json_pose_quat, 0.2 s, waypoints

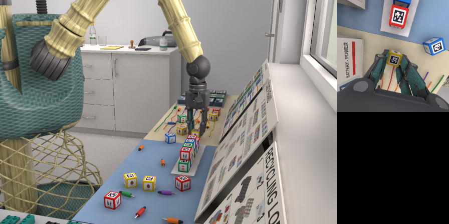R 569 -496 740, 0 -1 -100, -80 60 0, 29. Base. Camera 111 -1584 1168, 29 91 -29, 95 -30 0
{"arm": {"position": [0.569, -0.496, 0.740], "rotation": [0.001, 0.450, -0.893, 0.003], "gripper": 0.029}, "base": [0.000, 0.000, 0.000]}

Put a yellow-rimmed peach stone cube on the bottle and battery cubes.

{"arm": {"position": [0.558, -0.517, 0.767], "rotation": [0.001, 0.455, -0.890, 0.003], "gripper": 0.021}}
